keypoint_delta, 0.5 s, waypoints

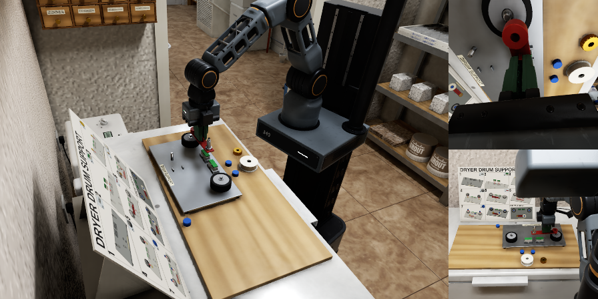R -38 556 857, 0 100 1, 88 0 47, 3. Camera 657, 3 58 81, 100 -6 0

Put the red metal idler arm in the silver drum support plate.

R440514429504500501496500495
